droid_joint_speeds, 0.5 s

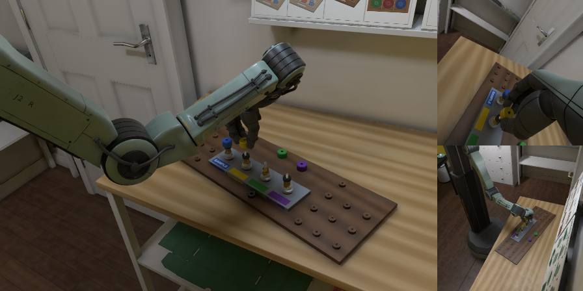R joints 10 29 79 40 -110 -85, 620 23 924, 0 1 -100, 3 100 1, 19, tips 19 38 148, 30 76 150, 8 76 149, -13 51 67. Torso joints 706. Base. Camera 142 -632 1473, 43 70 -57, 80 -58 -12

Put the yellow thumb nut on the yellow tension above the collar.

[-0.06, 0.10, -0.20, -0.03, -0.09, -0.30, 0.97, 0.000, 0.000, 0.000, 0.000, 0.000, 0.000, 0.000, 0.000, 0.000, 0.000, 0.000, 0.000, 0.000, 0.000, 0.000, 0.000]
